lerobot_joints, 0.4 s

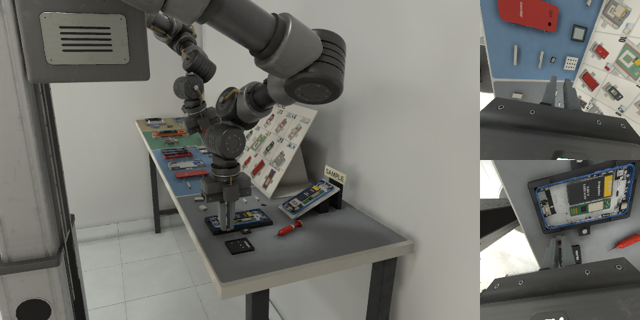R joints 66 -4 -121 102 -67 -30 -79, 295 -18 34, 1 0 -100, 100 10 1, 8. L joints 72 59 -118 136 -58 -56 71, 338 347 134, 34 5 -94, 94 6 34, 15. Torso joints 936. Base. Camera 106 -773 430, 27 92 -29, 96 -28 0
{"right_j1.pos": 66.3, "right_j2.pos": -4.1, "right_j3.pos": -120.5, "right_j4.pos": 102.4, "right_j5.pos": -66.7, "right_j6.pos": -29.6, "right_j7.pos": -78.7, "right_grip.pos": 7, "left_j1.pos": 72.3, "left_j2.pos": 58.5, "left_j3.pos": -117.7, "left_j4.pos": 136.5, "left_j5.pos": -58.3, "left_j6.pos": -56.4, "left_j7.pos": 71.0, "left_grip.pos": 14, "t1.pos": 935.9, "forward.pos": 0.0, "left.pos": 0.0, "turn_left.pos": 0.0}

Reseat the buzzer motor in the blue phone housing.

{"right_j1.pos": 66.0, "right_j2.pos": -13.0, "right_j3.pos": -117.7, "right_j4.pos": 91.9, "right_j5.pos": -68.5, "right_j6.pos": -24.6, "right_j7.pos": -77.9, "right_grip.pos": 5, "left_j1.pos": 72.6, "left_j2.pos": 58.1, "left_j3.pos": -118.0, "left_j4.pos": 136.6, "left_j5.pos": -58.9, "left_j6.pos": -56.5, "left_j7.pos": 72.0, "left_grip.pos": 14, "t1.pos": 935.8, "forward.pos": 0.0, "left.pos": 0.0, "turn_left.pos": 0.0}
